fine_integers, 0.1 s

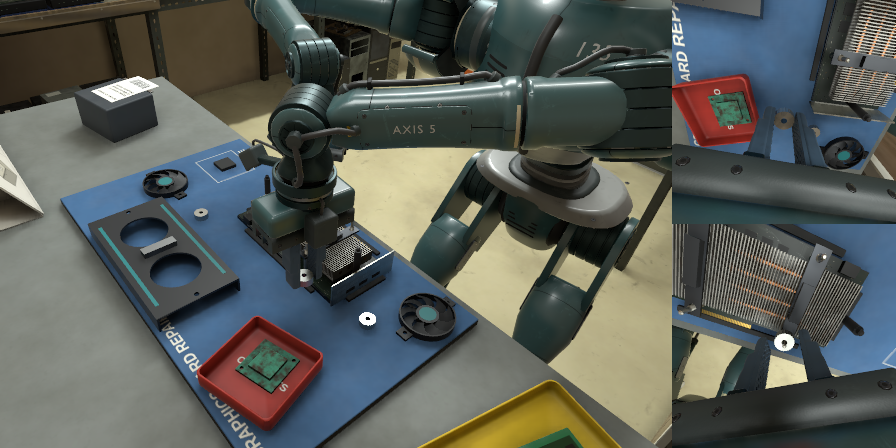R 372 -212 74, -1 0 -100, 50 -87 0, 34. L 528 -53 99, 0 1 -100, -99 16 0, 21. Base. Camera 833 283 544, -57 -53 -63, -71 70 5
37195,-21159,7377,30344,8047,-110,3363,52776,-5267,9858,-20310,23905,117,2138,0,0,0

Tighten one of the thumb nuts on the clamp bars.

37201,-21160,7477,27139,15892,-165,3363,52770,-5256,9875,-20311,23903,115,0,1,-1,0
